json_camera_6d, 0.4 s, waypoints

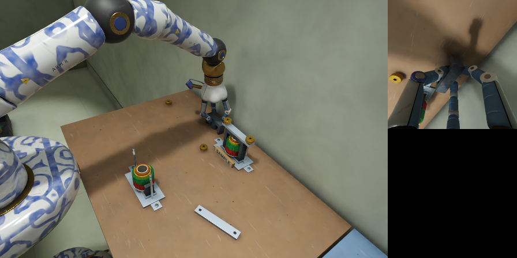R 72 -44 906, 6 73 68, 83 -42 37, 32, tips 0 -19 148, 21 17 149, -21 17 149. Base. Camera 1430, 6 -77 -64
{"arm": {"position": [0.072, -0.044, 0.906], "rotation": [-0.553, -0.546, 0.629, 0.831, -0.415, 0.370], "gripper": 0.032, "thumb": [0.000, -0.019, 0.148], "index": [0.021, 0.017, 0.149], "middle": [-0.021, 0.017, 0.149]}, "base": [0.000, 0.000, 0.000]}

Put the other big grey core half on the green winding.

{"arm": {"position": [0.076, -0.044, 0.904], "rotation": [-0.553, -0.553, 0.623, 0.833, -0.385, 0.397], "gripper": 0.036, "thumb": [0.000, -0.021, 0.147], "index": [0.023, 0.018, 0.149], "middle": [-0.023, 0.018, 0.149]}, "base": [0.000, 0.000, 0.000]}
